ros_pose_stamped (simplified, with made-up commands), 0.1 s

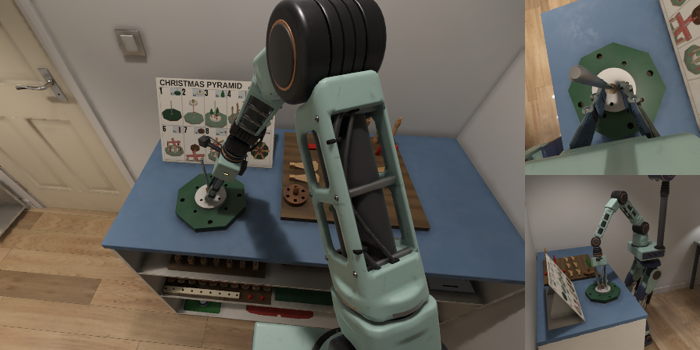R 469 344 67, 0 44 -90, 100 1 0, 32. Base. Head 5 48. Camera -2 142 681, 67 6 -74, 9 -100 0
pose: {position: {x: 0.4687, y: 0.3440, z: 0.0671}, orientation: {x: -0.684, y: -0.693, z: -0.161, w: 0.161}}
gripper: {position: 0.0319}
base: {forward: 0.0000, left: 0.0000, turn_left: 0.000}
head: {pan: 0.089, tilt: 0.839}

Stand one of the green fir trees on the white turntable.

pose: {position: {x: 0.4690, y: 0.3410, z: 0.0711}, orientation: {x: -0.684, y: -0.693, z: -0.161, w: 0.161}}
base: {forward: -0.0001, left: 0.0002, turn_left: 0.000}
head: {pan: 0.089, tilt: 0.837}
